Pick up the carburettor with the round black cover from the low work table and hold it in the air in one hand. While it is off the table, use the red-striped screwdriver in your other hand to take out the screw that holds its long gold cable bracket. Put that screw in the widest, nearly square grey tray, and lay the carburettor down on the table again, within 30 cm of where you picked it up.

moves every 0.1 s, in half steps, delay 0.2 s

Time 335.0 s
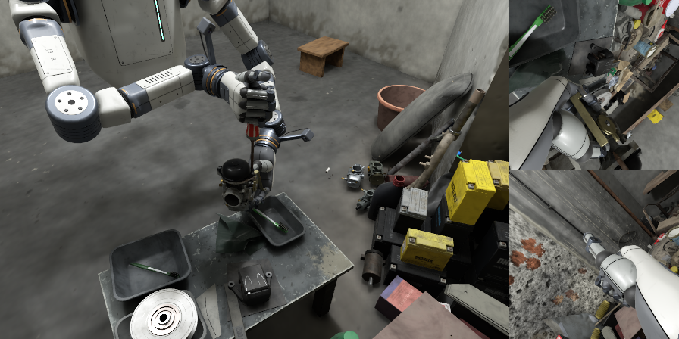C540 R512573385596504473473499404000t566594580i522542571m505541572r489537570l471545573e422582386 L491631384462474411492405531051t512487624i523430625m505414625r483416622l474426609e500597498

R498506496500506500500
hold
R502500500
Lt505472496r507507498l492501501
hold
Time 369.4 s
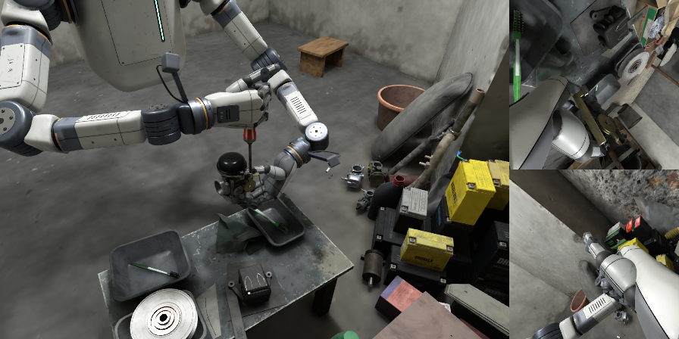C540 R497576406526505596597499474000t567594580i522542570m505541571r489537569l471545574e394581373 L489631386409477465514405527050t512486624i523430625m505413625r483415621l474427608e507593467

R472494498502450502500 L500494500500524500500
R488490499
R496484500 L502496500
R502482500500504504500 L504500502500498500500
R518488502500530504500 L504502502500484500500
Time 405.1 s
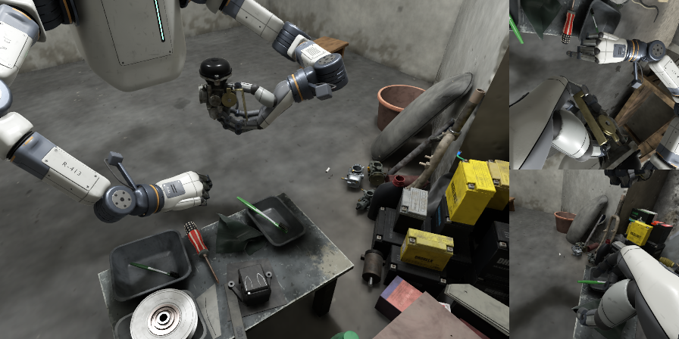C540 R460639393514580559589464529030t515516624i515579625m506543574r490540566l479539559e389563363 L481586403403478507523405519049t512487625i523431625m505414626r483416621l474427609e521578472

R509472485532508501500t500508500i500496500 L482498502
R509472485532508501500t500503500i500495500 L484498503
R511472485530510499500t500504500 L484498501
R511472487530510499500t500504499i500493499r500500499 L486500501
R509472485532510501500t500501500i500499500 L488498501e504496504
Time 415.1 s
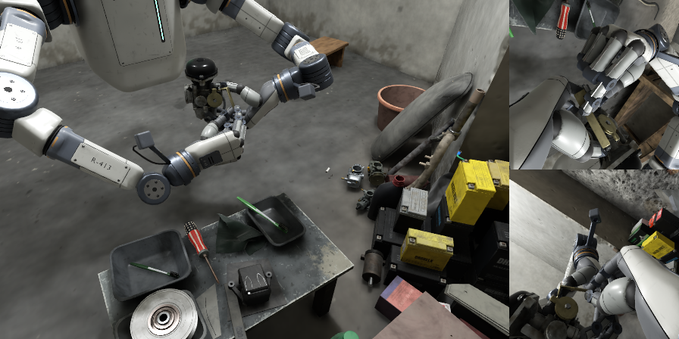C540 R486587398523477594596489474000t514542624i517552625m506545563r490543556l478542551e398565365 L474586403403478507523405519051t513487624i523430625m505413626r483416621l474428609e521579473

R494500495502518500500
R493500493502522498500
R493500493502524498500
R493502493504524498500
R492502495504522498500
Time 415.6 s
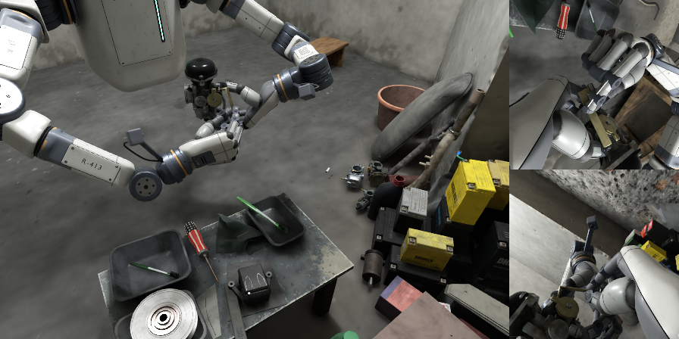C540 R485587397538475589590489459000t514542624i517552625m506545563r490543556l478542551e391567365 L474586403403478507523405519051t513487624i523430625m505413626r483416621l474428609e521579473

R492502495502522498500
R492502495502522498500 Lt500490499m500512498
R492502495502522498500
R492502495502522498500
R494502495t508528486
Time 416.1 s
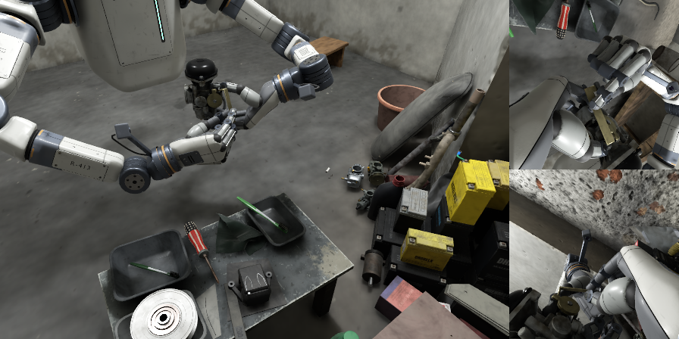C540 R484587395555473579580489441000t514542624i517552625m506545563r490543556l478542551e382572367 L474586403403478507523405519051t514487624i523430625m505413626r483416621l474428609e521579473

R498502498500504500500
R500500498
hold
hold
R500498496504500500500
R500498496506500501500
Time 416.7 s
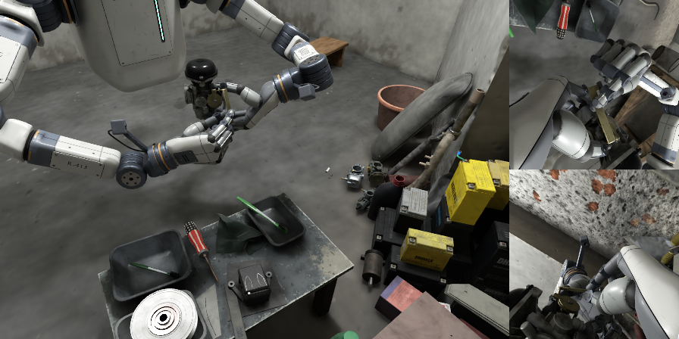C540 R483587395560472575576489436000t515542624i517552625m506545563r490543556l478542551e379574368 L474586403403478507523405519051t514487624i523430625m505413626r483416621l474428609e521579473

R498498496508500503500
R499496494508500503500
R501496494506500503500
R501496494506500503500
R501496494508500503500
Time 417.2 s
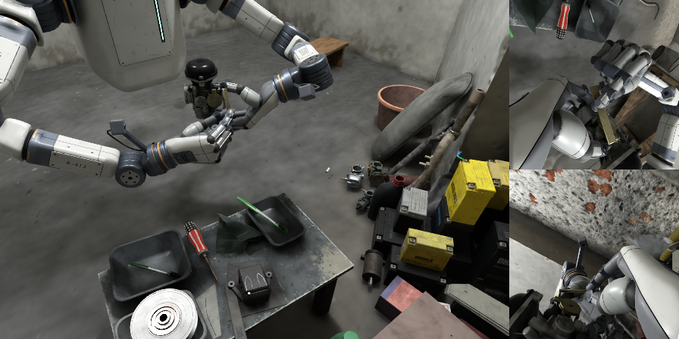C540 R483587394560470574576493435000t514542624i517552625m506545563r490543556l478542551e379574368 L474586403403478507523405519051t514487624i523430625m505413626r483416621l474428609e521579473

R501496494508500503500 Lt499491499
hold
hold
hold
R500500500496492500500t510528485i506474485 Lt497482498i498509499m500515498r505506499
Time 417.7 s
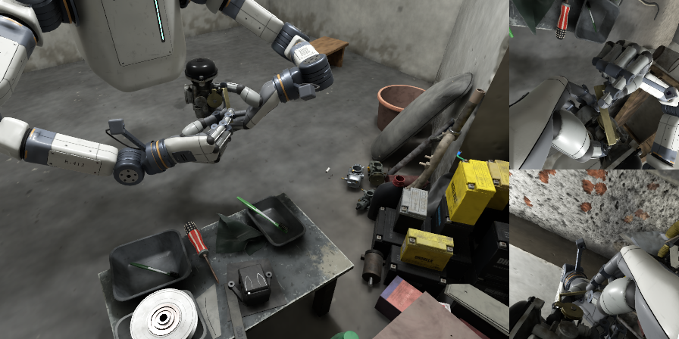C540 R483586394561468572576498435000t514542624i517552625m506545563r490543556l478542551e378573368 L474586403403478507523405519051t514487624i523430625m505413626r483416621l474428609e521579473

R502502504490484501500 Lt498473495i498513497m500517497
R503504506486480501500 Lt499472495r506507499
R506504505486480501500 Lt500470494i498515496m500519497l496502501
R506502505486480501500
R506502505486478501500 Lt500472494
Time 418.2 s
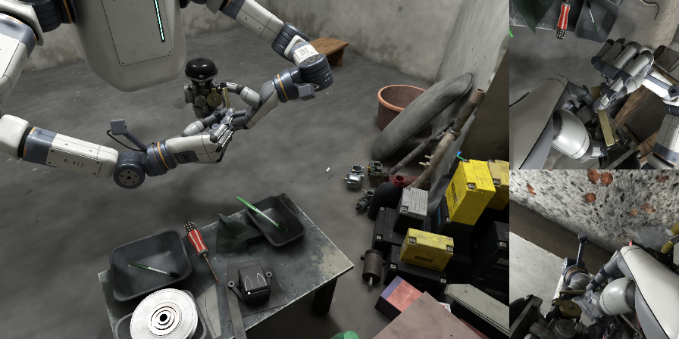C540 R483587395555473579581494442000t514542623i517552625m506545563r490543556l478542551e381570366 L474586403403478507523405519050t512486624i523431625m506413626r483416621l474427609e521579473

R504502504486478501500
R503504506486480501500
R503502508486480501500
R505502509486480501500
R505500507486480501500 Lt502471494r505507499l495502500
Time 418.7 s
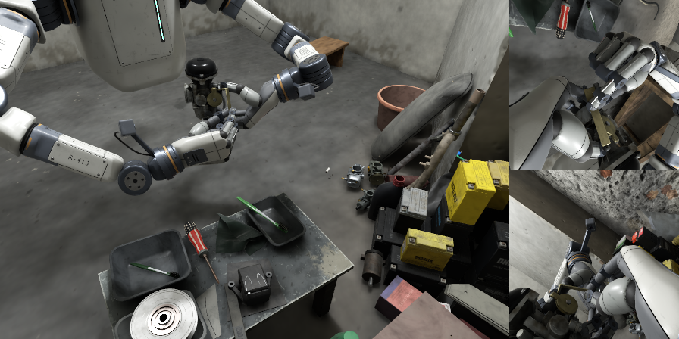C540 R484588397539484591591488459000t516542623i517552625m506545563r490543556l478542551e388565364 L474586403403478507523405519049t511487624i523431625m506414626r484416621l474427609e521579473

R503500506488482501500t506522490i504479490
R502500504492490501500t502508497i501493497
Rt500499500i500501500
Rt500497500i500503500
Rt500495500i499505500
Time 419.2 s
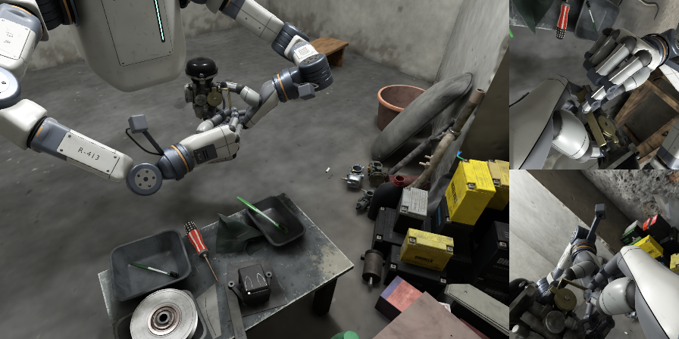C540 R484589399524495597596485476000t516541624i517552625m506545563r490543556l478542551e395560363 L474586403403478507523405519049t511487624i523432625m506414626r484416621l474427609e521579473

Rt500494500i499506500m500498503r500498503l500498504 Lt503471495l495503500
Rm500498505r500499503l500499503
Rm500499507r500498507l501498506
Rt499499500r500500504l501499504
Rm500500503r500499503l500500503
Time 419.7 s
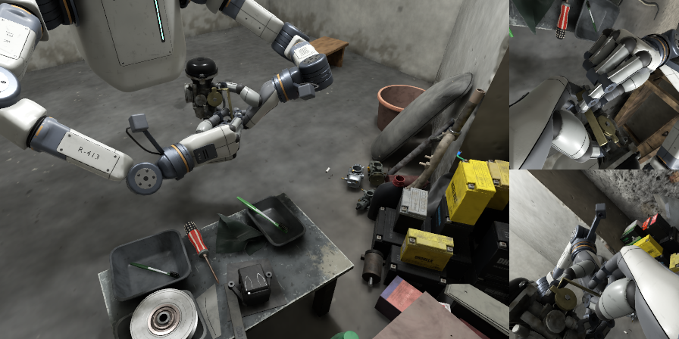C540 R484589399524496597596485476002t516534624i516559625m506543567r490542559l478540554e395560363 L474586403403478507523405519049t511487624i523432625m506414626r484416621l474428609e521579473

Rm500500502r500500502l500500502
Rm500500502r500500502 Lt504471494m499518496l495503500
Rm500500502r500500502l501500502
Rm500500502r500500502
Rm500500502l501500501
Rm500501502r500499501
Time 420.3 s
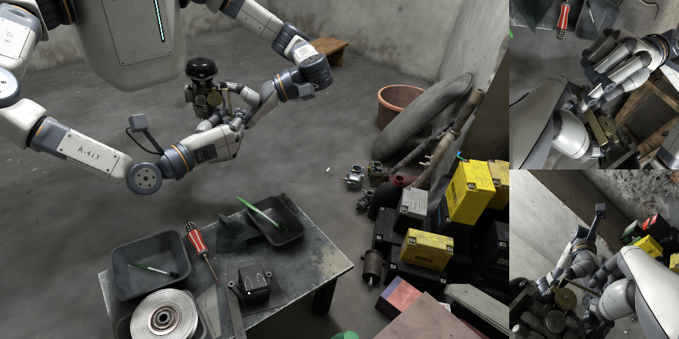C540 R484589399524496597596485476003t515533624i516560625m506543572r490541564l478539558e395560363 L474586403403478507523405519049t512487624i523432625m506414626r483416621l474428609e521579473

R499500492
R496500482
R494500477
R492498475t500493501i499507500
R486494475502502500500t500481501i499519500
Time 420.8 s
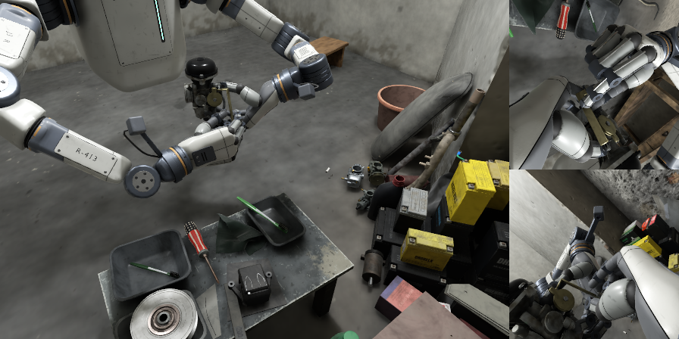C540 R483589396524496597596485476004t515533624i516560625m506544574r490540566l479539559e395560363 L474586403403478507523405519049t512487624i523432625m505414626r483416621l474428609e521579473

R478488474502506502500t500470500i499530500
R474484480504510504500t500469500i499530500e465478493
R471480483504510504500t500478500i500521500
R471478487504510502500
R471478491504512504500
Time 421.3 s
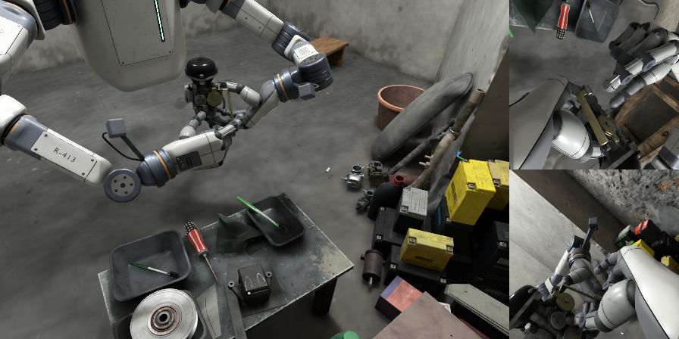C540 R479586390529494596595488470051t515502625i514592626m506544575r490540566l479539559e390557362 L474586403403478507523405519049t512487624i523432625m505414626r483416621l474428609e521579473

R470478493504512504500
R468478495504512504500
R468478499502512504500
R468480503502512504500
R465482507504510502500
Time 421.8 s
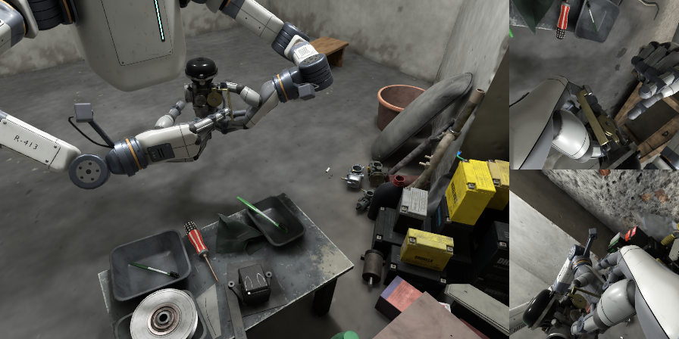C540 R470579388541493591591493458061t515495625i515598626m506544575r490540566l479539559e373551362 L474586403403478507523405519049t512487624i523432625m505414626r483416621l474429609e521579473

R465482509504510502500
R467484511504510504500
R469484515504510504500
R474486522502510502500
R484486527502508502500
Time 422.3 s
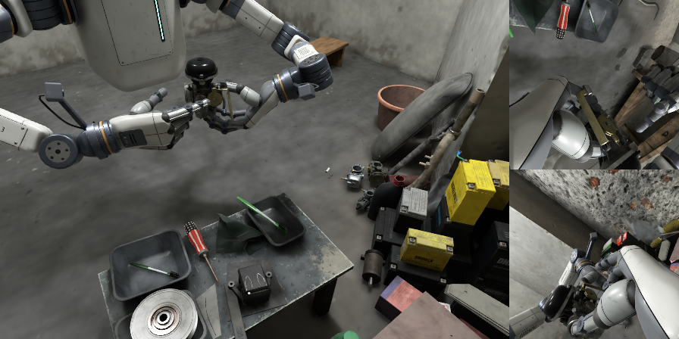C540 R461575390551492586586498449061t515495625i515598626m506544575r490540566l479539559e359548367 L474586403403478507523405519049t512487624i523432625m505414626r483416621l474429609e521579473

R499490530502504502500
R511494529
R511498517500500500500
R503500506
hold
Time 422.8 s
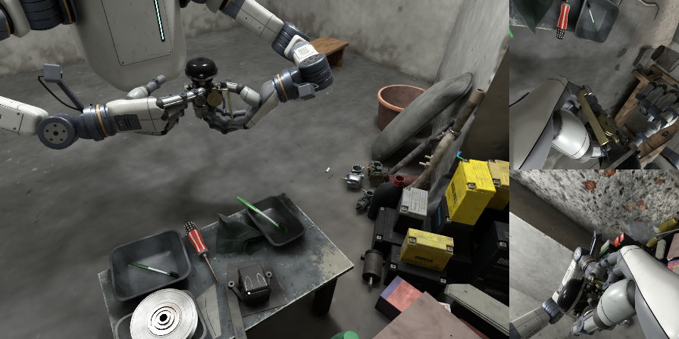C540 R461572397554492584584500446061t515495625i515598626m506544575r490540566l479539559e355549369 L474586403403478507523405519049t512487624i523432625m505414626r483416621l474429609e521579473

hold
R509496507498492502500t500503500i500496500
R519494514496486502500 Li498515496m500519496r505507499
R524494520496484502500t500502499
R522496524498486502500t500500499
R516496522498492502500t500509501i501491501m500500498r500500499l500500499
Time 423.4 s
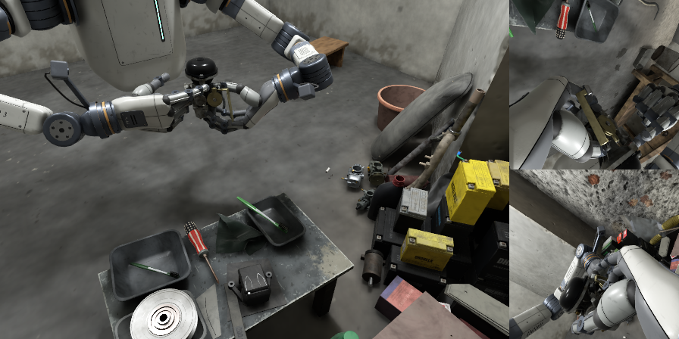C540 R463572399550493587587499450057t515498625i515595626m506544575r490540566l479539559e358548367 L474586403403478507523405519049t512487624i523432625m505414626r483416621l474429609e521579473

R510498519t500503500i500497500m500500499r500501500l500499500
R509498517t500510501i500492501m500500498r500500498l500500498
R507500515t500496499i500505499m500500501r500500501l500500501
Ri500505499
hold
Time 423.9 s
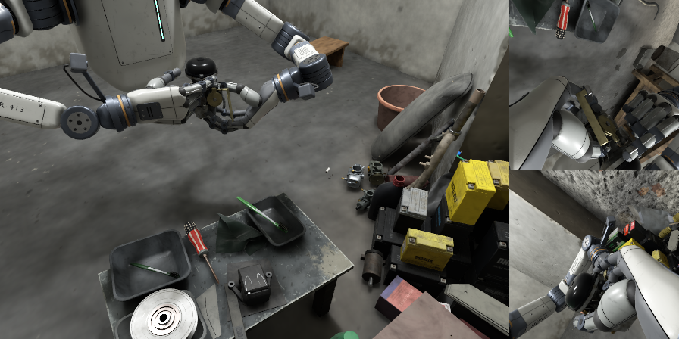C540 R467571405544495590590500456046t515505625i515588626m506544573r490540565l479539558e364549365 L474586403403478507523405519049t512487624i523432625m506415626r483416621l474429609e521579473

R500500500
hold
Rt500502500i500499500
R500502500t500507501i500494501m500500499r500500499l500500499
R500504500t500505500i500495500m500499500r500500499
Rt500505500i500495500r499500500
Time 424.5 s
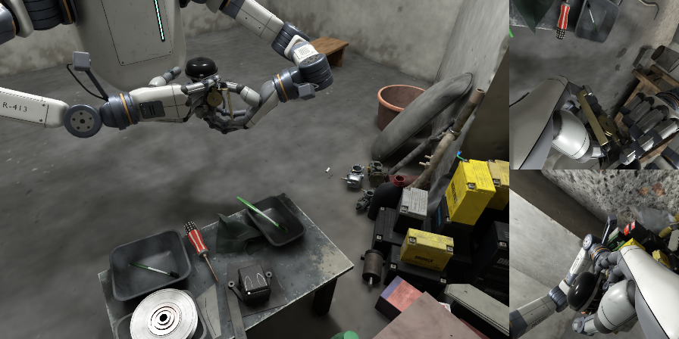C540 R467571405544495590590500456053t515500624i515593625m506544574r490540566l478539560e364549365 L474586403403478507523405519049t512487624i523432625m506415626r483416621l474429609e521579473

Rt500503500m500500501r500500501l501500500
Rt500504500i500496500
Rt500504500i500495500
hold
Rt500503500i500495500
Rt500503500i500501500
Rt500503500
Rt500503500
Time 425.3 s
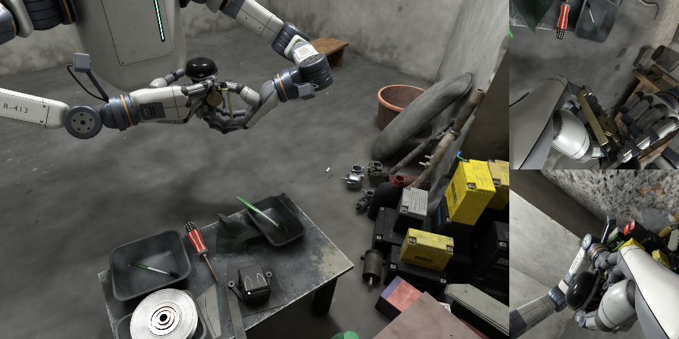C540 R467572405544495590590500456038t515510625i515583625m506544575r490540566l479539559e364549365 L474586403403478507523405519049t512487624i523432625m506415626r483416621l474429609e521579473

Rt500503500
Rt500503500
Rt500504500
Lm499519495l494503500
Rt500503500
Rt501505499i501493500m500500499r500500499
Rt502517497i502481498m500500497r500500497l500500498
Rt502527493i503470495 Lr505507499l494501500
Rt503527492i503472494m500500497r500500497l501500497
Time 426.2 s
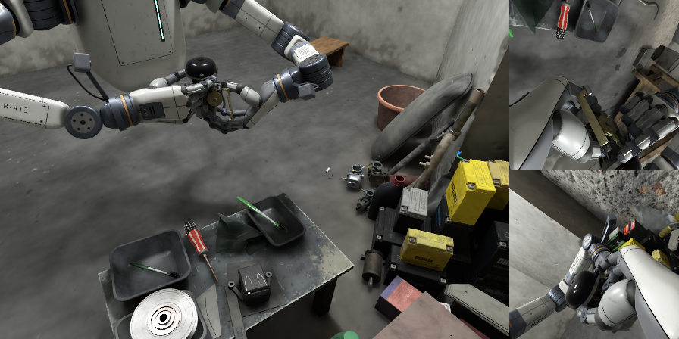C540 R467572405544495590590500456032t515517624i515585625m506544575r490540566l479539559e364549365 L474586403403478507523405519049t512487624i522432625m505415626r483417621l474430609e521579473

Rt503526492i503472492m500500497r500500497
Ri503475492m500500497r500500497l501501498 Lr501506500
Rm500500497r500500497l500500498
Rt504514495i504478492m500500497r500500497l500500498 Li500507498m502515496r500504500l496500501
Rt502506498i503485495 Lt502469494i500507498m502518496l497502500
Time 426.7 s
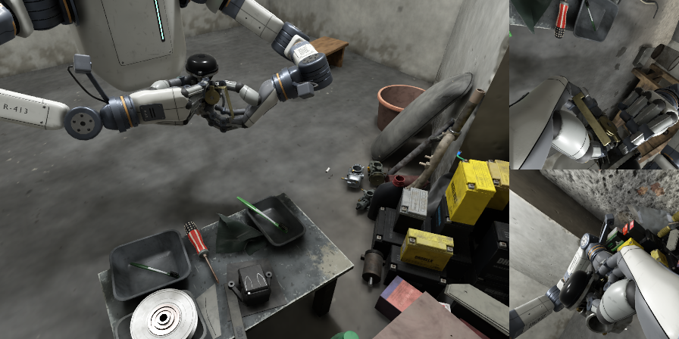C540 R468573405544496590590500456000t515547617i516561623m507544569r490540561l479540555e364549365 L473585404403477508524405519040t513486624i521444622m503417625r487420621l473430609e521579473

R500496502t501501500i501495499m500500501r500500501l501500500
R502498502t500497500i500502500l500500501
R502500500t499496500i499503500 Lt502469493l497502500
R504500498 Lt503470492i499512496m500514497l499502500
R504502498t500499500 Li499514495m499507499r501506499l501502500
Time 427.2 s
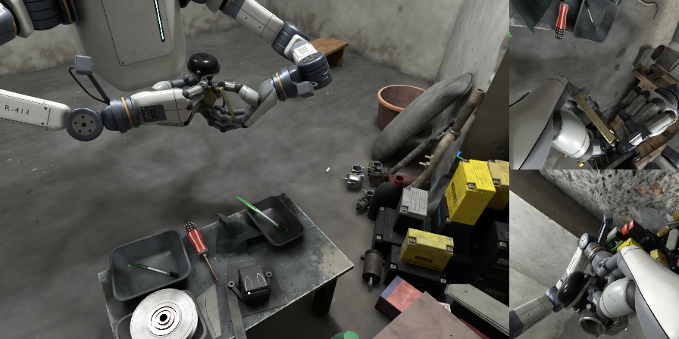C540 R468573405544496590590500456000t515547618i516562623m507544568r490540561l479539555e365550364 L474585403403478507523405520032t512482625i521444623m506427623r487419621l471431609e521579473

R502502498 Lt503471493
R502500498i500499500 Lr500506499l502502500
R502500496
R503500492
R503500490
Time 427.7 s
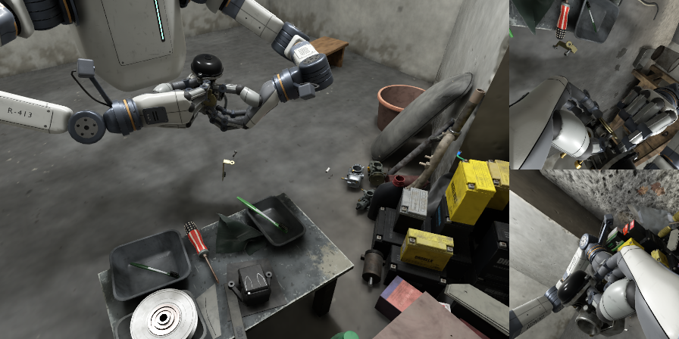C540 R469574404544495590590500456000t515545618i515563623m507544569r490540561l479539555e366550364 L474586403403478507523405519031t512482624i521444624m506429624r486419621l472432609e521579473

R503500488t501503498i500500499 Lt504472493i499516493l500499500
R503500488 Lm499505499r501505499l499501500
R501500490t502505497
Rt502506497
hold
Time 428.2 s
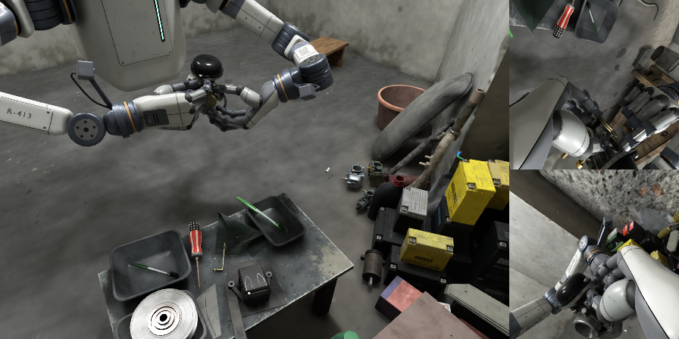C540 R469574402544495590590500456000t514542618i516563622m507544569r490540561l479539555e367550364 L474586403403477506523405519031t514481625i520443624m506429624r486419621l473433609e521579473

Rt503505498i500499500
Rt503498501i500504501m500500501l501500501 Li500518492l500501500
R500500500t503486505i500508502m500500502r500500502l500500502
R500502500t503478506i499509502l500500503
R500504502t503478505m500500502r500500502
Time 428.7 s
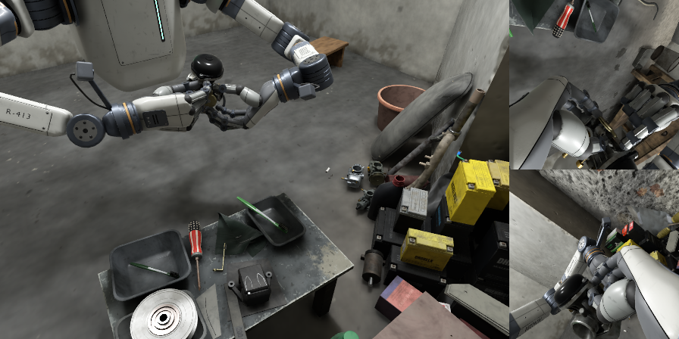C540 R469574402544495590590500456000t514543618i516564623m507544569r490540561l479539555e367549364 L474586403403477507524405519031t513481625i521443624m506429624r486420620l473434609e521579473

Rt500487503i500503501m500500504r500500502
R500502502t499496501r500500502l500500502
Rt498500500i500501501
Rr500500502
hold
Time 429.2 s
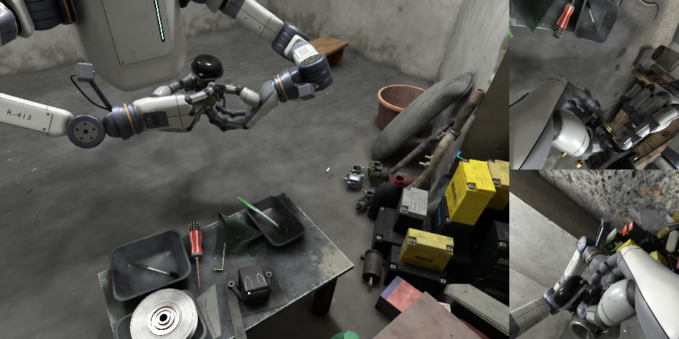C540 R469574402544495590590500456024t516519625i515573625m507544573r491540564l479539558e367550364 L474586403403478507523405519031t512481625i523443624m506428625r486419620l473434609e521579473

hold
R492500481 Lt506472493i497518491m499505499r499504500l500501500
R483502460
R480502450
R482504452498500502500 L502498500502498500500t506473491i495511497m499512498r504505500l499500500
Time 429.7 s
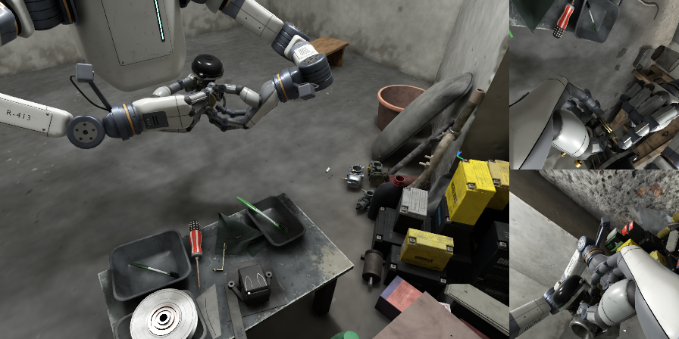C540 R469574400544495590590500456023t515520624i515574626m507544574r491540566l478539560e366549364 L474586403403478507523405519031t511481624i524443624m506428625r486419620l473434609e521579473

R488514457494502503500e496484500 L508500497502496500500t506482493i497506499m499517496r503504501l499500500
R495524463487506507500e502484498 L517504493502492500500i497507498m499520494r502503501
R504532474479508508500e504492498 L525506488500490498500t509483494i499510496m500521493l500502500
R511538485475508512500e504496498 L529508489500488498500t510482493i499510496m501521493r500503500
R515540491475510512500 L533508487502486496500
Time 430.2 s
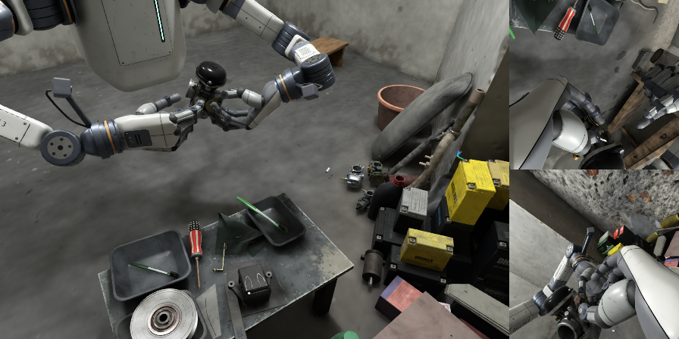C540 R465579387547503588588500453023t515520624i515574626m507544574r491540566l478539560e365545364 L476587402402478503522404520009t509465621i520454621m504429626r487421622l472434609e521578474

R515540493475510512500 L535510487502484496500t511479492i499509496m501521493
R511540493475510514500 L540510483502482496500
R511538493473508514500 L542512484502480496500
R509536493473508512500 L544512482500480496500t514477491i500511495m501521492r499501500
R509536493473508514500 L546514482500480496500
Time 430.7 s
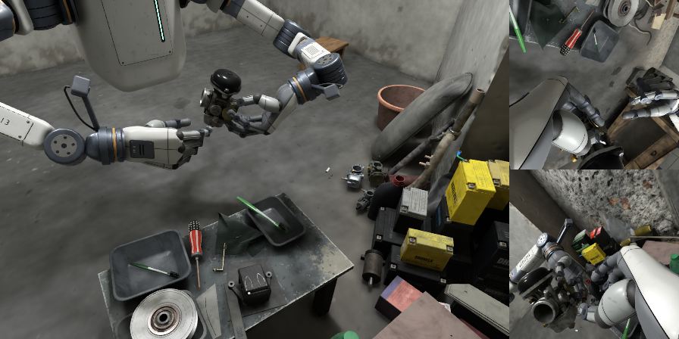C540 R469591385552529580584498446023t515520624i515574626m507544574r491540566l478539560e366545364 L486590397402482489515404522008t508466622i519456622m504431627r487423621l472435609e522577476

R509534493473506514500 L548514482502478496500
R509532495475506514500 L548514480502478496500
R508532497475506514500 L548514480502478496500
R508530497475506514500 L548514480500478496500
R508528499473504514500 L550514480501476494500t513477491i498510495m501522491r499500500l500501500
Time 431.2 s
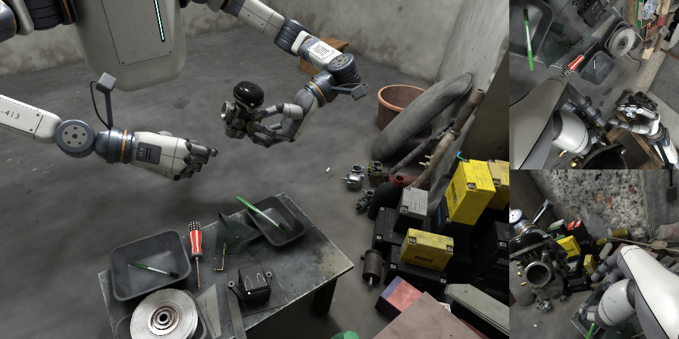C540 R471600383551552568582495443023t515520624i515574626m507544574r491540566l478539560e367546363 L498594392405486471507403523007t510466622i521457622m504432627r486424621l473436609e522577477

R506526499474504516500 L550514480503476494500
R508524499474504516500 L550514480502476496500
R508524501474504516500 L548514480500476496500
R508522503474504516500 L546514480500478496500t514476491i498511494l500501500
R510520505474504518500 L546514480502478496500
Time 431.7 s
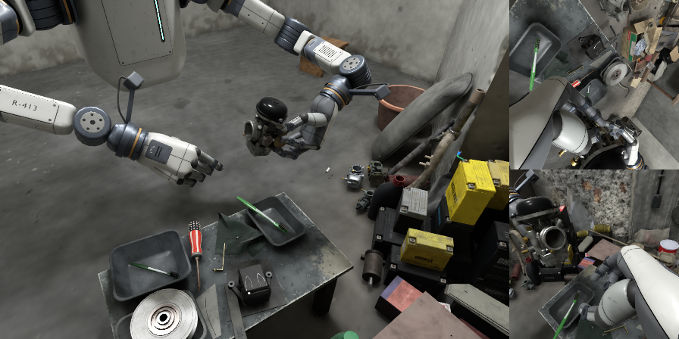C540 R473609381544575549580491441023t515520624i515574626m507544574r491540566l478539560e372548362 L513599385414492450496403523007t510466622i521457623m505432627r485423621l473437609e522576477

R509518507476504518500 L544512482502478496500
R507516507476504518500 L542510484500478496500
R507514507478502520500 L540510483500480496500t515476491m500523491r499500501l500501500
R509512511478502520500e561478495 L538512483502480496500
R507510513478502520500e560476497 L535510485500482496500
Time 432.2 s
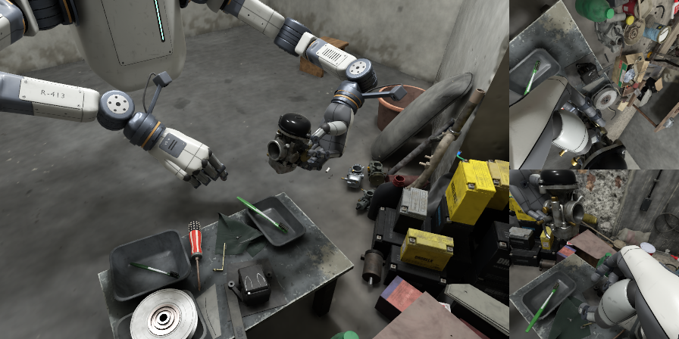C540 R475615382532590529580491440023t515520624i515574626m507544574r491540566l478539560e382547360 L525604379426496433486403521007t510466623i521457622m505432627r485423621l473437609e522577476

R505508512478502522500e560482501 L531510487500484498500
R505504514480502524500e562482504 L529508487500484498500
R505502514482502522500e565478510 L525508488500486498500
R503502514482502522500 L521506492500488498500
R501502514482502522500 L517504493502490500500
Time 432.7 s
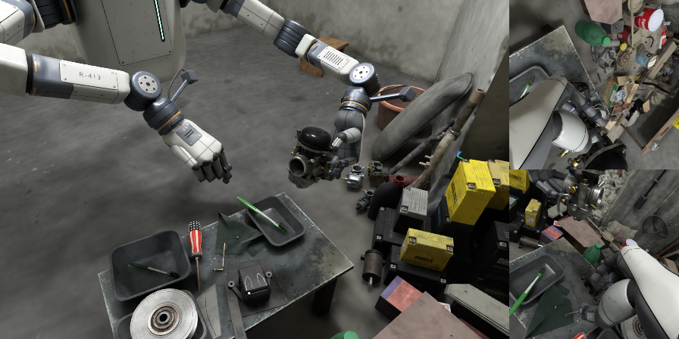C540 R476618385512599510580496440023t515520624i515574626m507544574r491540566l478539560e399541361 L535607375437499422479404518007t511466623i521457623m505432628r484423622l472438609e522577474

R501502510489502515500 L510500497502494500500t516476490i498512494m500523489l500501500
R500500504 L504498498
hold
L500498500498500502500i498513493l500501500
Lt514476491m502521491r503505499
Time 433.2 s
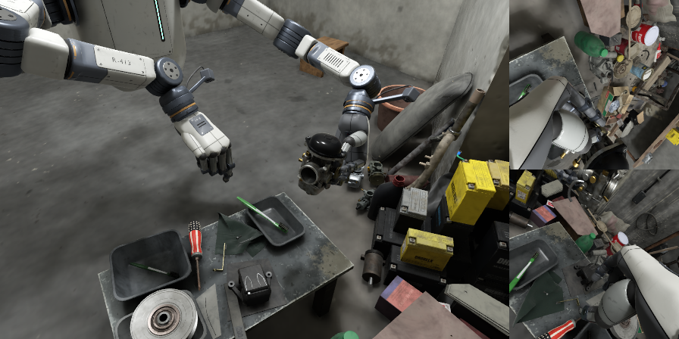C540 R475618387499600499580500439023t515520624i515574626m507544574r491540566l478539560e407539363 L538608373442500419477404516007t511467623i520457623m503433627r484423622l472439609e522577474

Lt513477491r504506499
Lt513475491i498514493m502523491r502505499l500501500
Rt500496501i500505501
Rt500487502i500515501 Lt514475491m501524490
Rt500477501i500524500 Lt515473490r499501500l500501500
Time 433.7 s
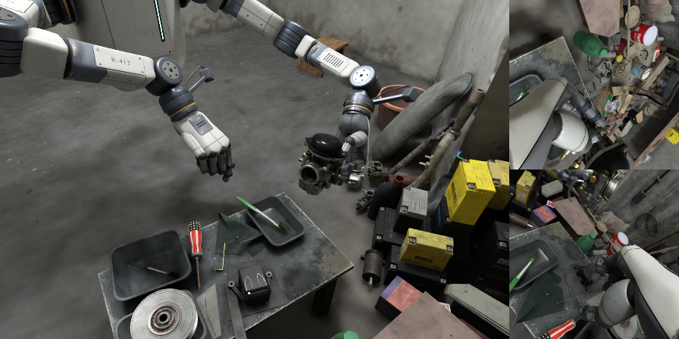C540 R475618387500600500580500440023t515520624i515574626m507544574r491540566l478539560e407539363 L538608373442500419477404517007t511468623i520458622m504433627r487427621l472440609e522577474

Rt500474498i500523498
Rt500480497i500518497 Lt513473490r501503500
hold
Lt512473490r501504499l500501500
Lt513472490r500503500
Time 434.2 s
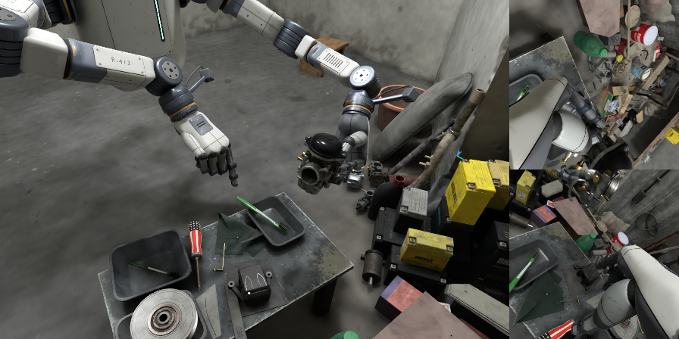C540 R475618387500600500580500440068t515491624i515604624m507544574r491540566l478539560e407539363 L538608373442500419477404517007t511469624i520459622m501435627r487429621l472441609e522577474

hold
hold
R500506500e500506500 L498504500e504504500
R500518500e500518500 L498516500m504523489r500502500l500501500e504516500
R500532500e500532500 L500532500e502532500
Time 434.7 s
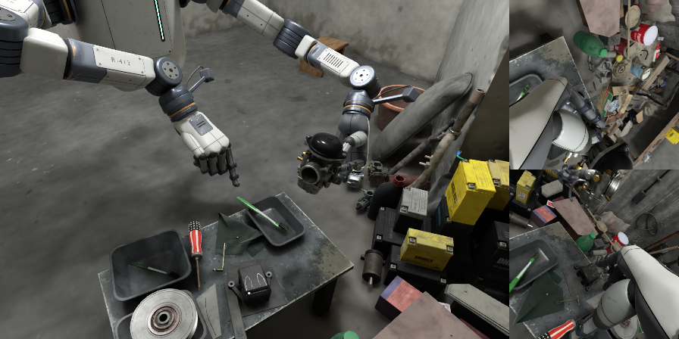C540 R475618387500600500580500440071t515488623i515604624m507544574r491540566l478539560e407539363 L538608373442500419477404517007t511469624i520459622m501435627r487431622l472442609e522578474

R500544500e500544500 L502542500e500542498
R500552500e502550500 L500550500e498546496
R500552502e502550500 L500548500t515471489l497500500e496546496
R500544500e500544500 L500542500e498542498
R500536500e500538500 L500536500e502538500
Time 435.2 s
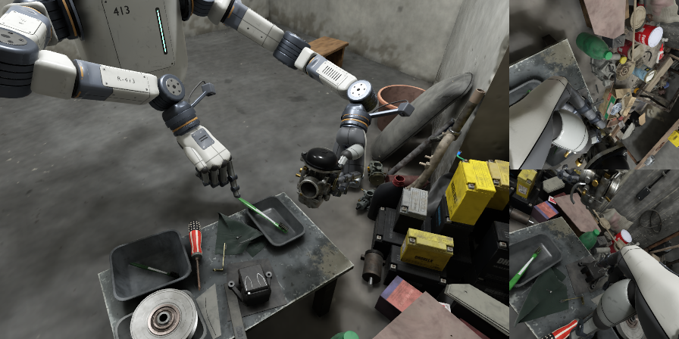C540 R475630387499600500580500440071t515488623i515604624m507544574r491540566l478539560e408551363 L538619373442500419477404517007t510469624i520460622m506434627r487432622l472443609e521588473

R500540500e500540500 L500538500m499524488l499501500e500540500
R500538500e500538500 L500536500l503502500e500540500
R500542500e500540500 L498540500e500540498
R500536500e500538500 L500536500e502538500
R500540500e500542500 L500538500t513471489i498513492r500500501l501501500e500542500
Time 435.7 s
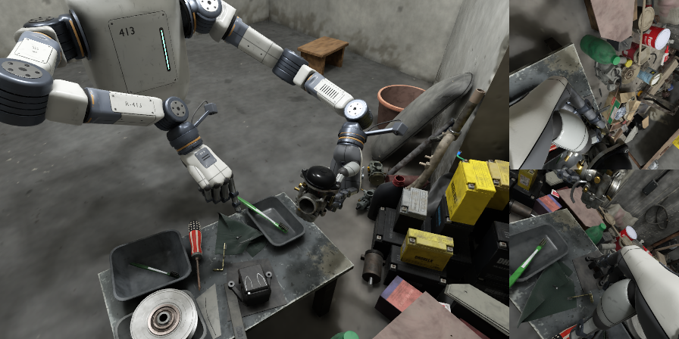C540 R475640387500600500580500440071t515488623i515604624m507544574r491540566l478539560e408559363 L538629373442500419477404517007t511469624i520459622m501435627r487433621l470443609e522597473

R500540500e500542500 L500538500e500542500
R500540500e500540500 L498538500e500540500
R500534500e498536500 L500532500e502536500
R500524500e498528500 L502522500t512472489i498513493r500501500l500501500e504532502
R500512500 L500510500e502520500
